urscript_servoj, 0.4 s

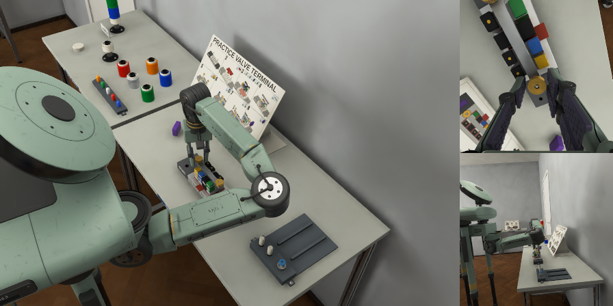R joints 20 99 -73 119 -73 100 -150, 531 264 99, 0 0 -100, -95 31 0, 31. Torso joints 584. Base. Camera 152 -645 1115, 33 62 -71, 88 -47 1
servoj([0.3475, 1.7330, -1.2715, 2.0737, -1.2810, 1.7465, -2.6167])
rq_move(189)
set_torso([0.584])
set_base([0.000, 0.000, 0.0000])

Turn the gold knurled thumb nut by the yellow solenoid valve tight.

servoj([0.3801, 1.8613, -1.3447, 2.0752, -1.2099, 1.6217, -1.6661])
rq_move(254)
set_torso([0.585])
